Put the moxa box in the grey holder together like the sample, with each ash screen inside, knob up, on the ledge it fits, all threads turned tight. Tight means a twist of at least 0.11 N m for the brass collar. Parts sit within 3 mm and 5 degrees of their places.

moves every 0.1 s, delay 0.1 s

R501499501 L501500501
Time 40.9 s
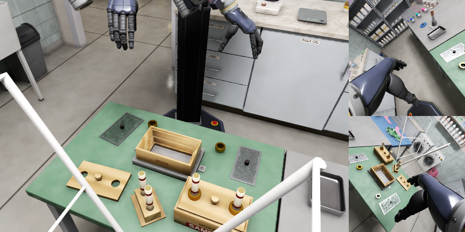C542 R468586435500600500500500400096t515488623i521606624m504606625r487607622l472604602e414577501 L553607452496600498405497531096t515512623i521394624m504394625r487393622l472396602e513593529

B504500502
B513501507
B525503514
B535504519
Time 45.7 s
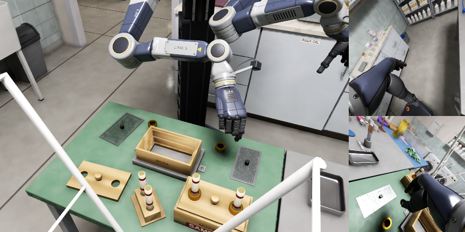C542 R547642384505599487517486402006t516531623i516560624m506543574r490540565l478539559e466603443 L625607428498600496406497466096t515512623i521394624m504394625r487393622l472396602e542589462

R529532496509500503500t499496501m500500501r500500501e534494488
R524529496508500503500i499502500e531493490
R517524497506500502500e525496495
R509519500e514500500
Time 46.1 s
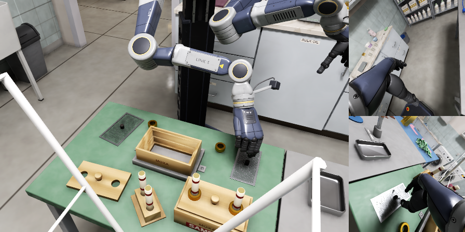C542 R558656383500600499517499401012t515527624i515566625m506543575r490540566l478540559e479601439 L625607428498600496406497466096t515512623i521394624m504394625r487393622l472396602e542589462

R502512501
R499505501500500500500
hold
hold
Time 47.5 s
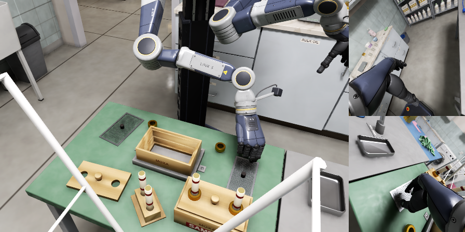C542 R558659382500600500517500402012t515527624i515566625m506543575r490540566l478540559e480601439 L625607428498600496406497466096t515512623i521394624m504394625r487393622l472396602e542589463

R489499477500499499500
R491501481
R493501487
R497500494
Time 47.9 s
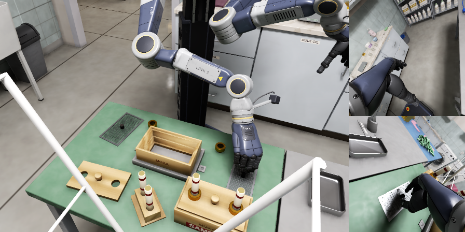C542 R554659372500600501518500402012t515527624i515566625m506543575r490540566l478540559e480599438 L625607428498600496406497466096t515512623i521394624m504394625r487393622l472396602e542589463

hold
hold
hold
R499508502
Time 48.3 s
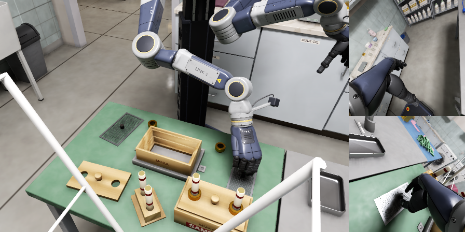C542 R553659371500600500518500402012t515527624i515566625m506543575r490540566l478540559e480599438 L625607428498600496406497466096t515512623i521394624m504394625r487393622l472396602e542589463

R499516502499501501500t500504500i500497500
R499517502t500505500i500496500
R501514501t500505500
R500508501t500504500i500496500
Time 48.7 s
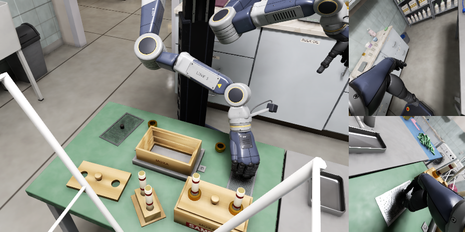C542 R553666371499600500517500401006t515532624i515563625m506543575r490540566l478540559e482601439 L625607428498600496406497466096t515512623i521394624m504394625r487393622l472396602e542589463

Rt500504500i501496500
Rt500504500i501496500
Rt500504500i500501500
Rt500503499i500496499m500500499r500500499
Rt501507497i501492497m500500497r500500497l501500498
Ri501491497
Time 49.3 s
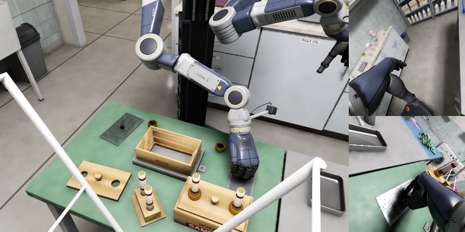C542 R553667371500600499517500401003t515535625i516561626m506543575r490540566l478540559e482601439 L625607428498600496406497466096t515512623i521394624m504394625r487393622l472396602e542589463

Rt500507498i501491498m500500497r500500497l501500497
Rt500508498i501493498m500500497r500500497
Rm500500497r500500497l500500498
R500498501m500500497r500500497l500500498
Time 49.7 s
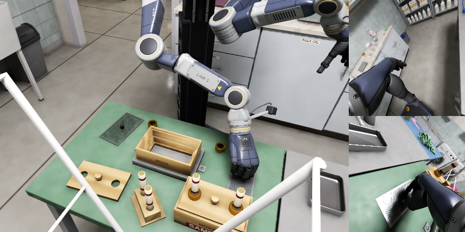C542 R553667371500600499517500401002t515534624i516559625m506544570r490540562l479540556e482601439 L625607428498600496406497466096t515512623i521394624m504394625r487393622l472396602e542589463

R500490501e497495497
R498481502500499500500t501508498m500500497r500501497l501501498e493493495
R492475503500494500500e482494497
R486474506500488499500m500500497l500501498e472497500
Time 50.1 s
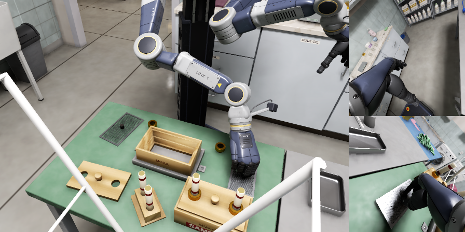C542 R553661372500600499519499402002t515535624i516559625m506544567r490540559l479540554e478600438 L625607428498600496406497466096t515512623i521394624m504394625r487393622l472396602e542589463

R480476507501485499500
R478479508501483499500t502508498m500501497r500501499l500501498
R477481508501482500500
R477481508501481500500
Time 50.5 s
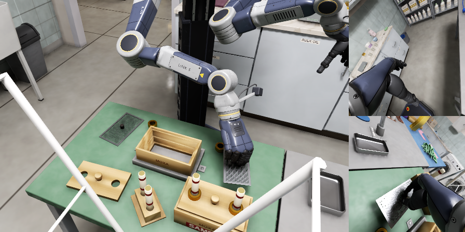C542 R545653374501600500538500407002t515535624i516559625m507544565r490541558l479541552e467599439 L624607428498600496406497466096t515512623i521394624m504394625r487393622l472396602e542589463

R478481508501481499500r499501499
R478482508501482499500e473491505
R477484508501482500500e476490505
R477485508501482500500e479491505
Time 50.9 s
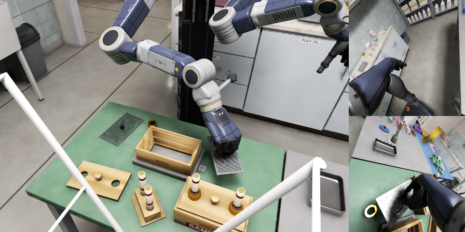C542 R534644377501600501565500424002t515535624i516559625m507545563r490542557l479542551e451596443 L624607428498600496406497466096t515512623i521394624m504394625r487393622l472396602e542589462

R478488508501482499500
R477491508501482500500
R477493508501482500500
R478495508501481500500
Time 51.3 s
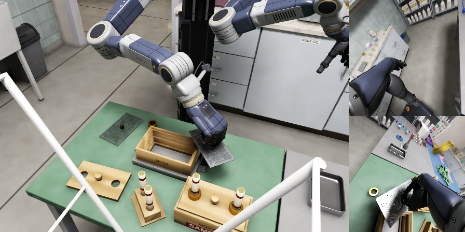C542 R524639380501600503583500444002t515535624i516559625m507545563r490542557l479542551e444594446 L624607428498600496406497466096t515512623i521394624m504394625r487393622l472396602e542589462

R478497508501481500500
R478499508501482500500
R478501508502482500500e496496501
R478502508501482500500e497495499
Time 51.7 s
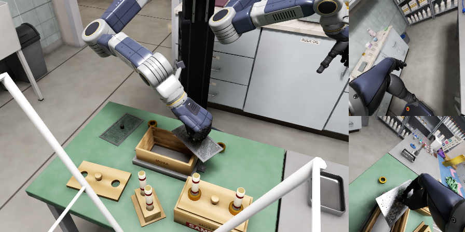C542 R515639383501600504594501466002t515535624i516559625m507545563r490542557l479542551e441594448 L624607428498600496406497466096t515512623i521394624m504394625r487393622l472396602e542589462

R478503508501482500500e498496499
R478504509501482500500e499496498
R478505508501482500500
R479506508501482500500
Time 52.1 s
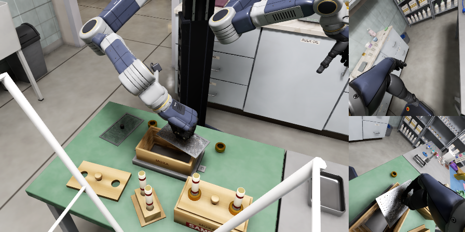C542 R504641387500600506600500496002t515535624i516559625m507545563r490542557l479542551e440592448 L624607428498600496406497466096t515512623i521394624m504394625r487393622l472396602e542589463

R482511508501484500500
R485517506501487501500
R492518504501492501500
R498515502
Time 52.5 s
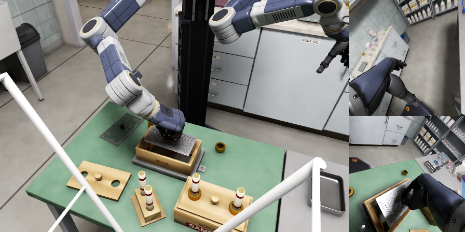C542 R496646389498600507598500517002t515535624i516559625m507545563r490542557l479542551e442592447 L624607428498600496406497466096t515512623i521394624m504394625r487393622l472396602e542589463

R500509502
hold
hold
R501498501
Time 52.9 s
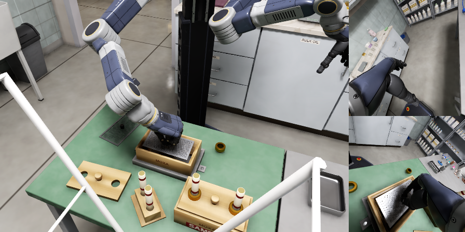C542 R496650389498600507598500518002t515535624i516559625m507545563r490542557l479542551e442593447 L624607428498600496406497466096t515512623i521394624m504394625r487393622l472396602e542589463

hold
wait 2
R502499501
hold
hold
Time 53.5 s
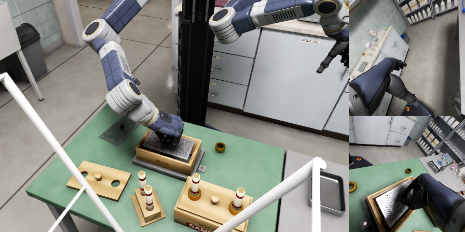C542 R496650389498600507598501518002t515535624i516559625m507545563r490542557l479542551e442593447 L624607428498600496406497466096t515512623i521394624m504394625r487393622l472396602e542589463

hold
R500505501499501500500
R500511500499502500500
R500513500500502500500
R501511500500502500500
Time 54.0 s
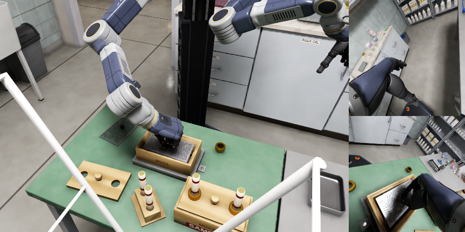C542 R496654389498600507599500516002t515535624i516559625m507545563r490542557l479542551e443595448 L624607428498600496406497466096t515512623i521394624m504394625r487393622l472396602e542589463

R501508501
R501505501
R502503499
R502501497
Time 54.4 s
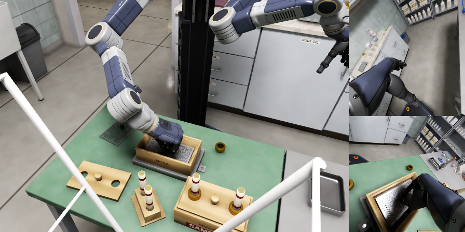C542 R496657388498600507599501515002t515535624i516559625m507545563r490542557l479542551e444596447 L624607428498600496406497466096t515512623i521394624m504394625r487393622l472396602e542589463

R502502499498500500500
R501504501496500499500e497501503
R500507503495500499500
R499509504495500499500
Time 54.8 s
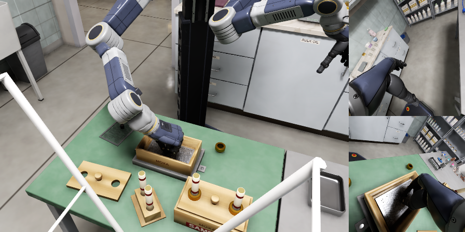C542 R496659388499600502599500515003t516535624i516559625m507545563r490542557l479542551e443597449 L624607428498600496406497466096t515512623i521394624m504394625r487393622l472396602e542589463

R500510504496500499500
R500508502
R501504501
R501501501
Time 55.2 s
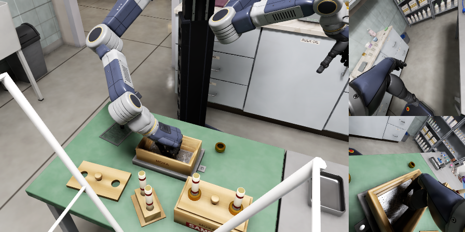C542 R496663388500600499599500515003t516535624i516559625m507545563r490542557l479542551e443599451 L624607428498600496406497466096t515512623i521394624m504394625r487393622l472396602e542589463

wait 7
Rt500504499i501496499
Rt501500500i500499500
Rt500498500i500502500
Rt500497500i499503500
Rt500496500i500504500
Rt500496500
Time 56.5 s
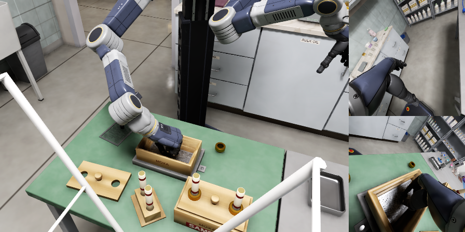C542 R496663388500600499599500515006t516532624i516562625m507545563r490542557l479542551e443599451 L624607428498600496406497466096t515512623i521394624m504394625r487393622l472396602e542589463

hold
Rt500498500
hold
Ri499500500
R500495502
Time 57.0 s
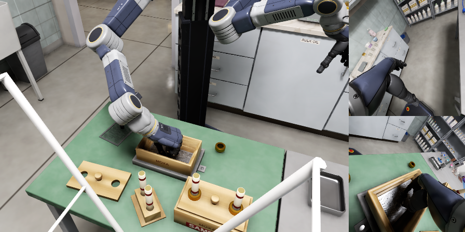C542 R496663388500600499599500515011t515529624i516564625m507545563r490542557l479542551e443599451 L624607428498600496406497466096t515512623i521394624m504394625r487393622l472396602e542589463

R500487502
R499478502t500498500i500501500m500501503r500500503l500499503
R496470505498500500500i500502500m500500505r500499504
R490471511494500500500m500499504l501498506e479495515
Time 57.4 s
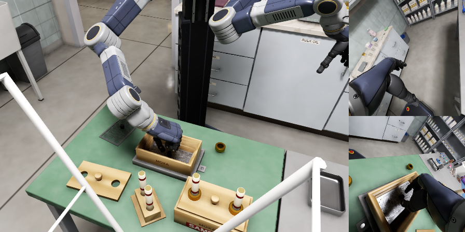C542 R495654389500600498599500515013t515528624i515565625m507545566r490542559l478541553e440598452 L624607428498600496406497466096t515512623i521394624m504394625r487393622l472396602e542589463

R481477519490500500500m500499507r501497504l500499504
R472483527487500499500m500500504r500498504l500500503
R467486532485499499500m500501504l500500502
R465490534485499499500m500500502r500500502e481514559
